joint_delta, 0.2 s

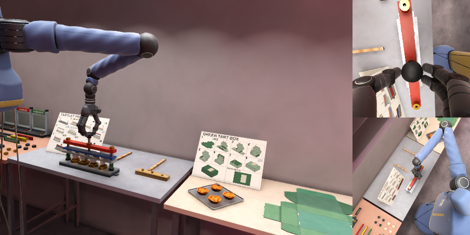R joints 98 65 -124 136 -69 -16 -3, 462 -359 1030, -1 0 -100, -94 33 1, 46, tips 0 -34 176, 15 35 178, -15 35 178. Torso joints 925. Base. Camera -900 -1172 1419, 96 20 -17, 22 -97 7

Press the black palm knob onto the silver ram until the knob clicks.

R517501507510485516512509t500493500i500508500m500508500 T508
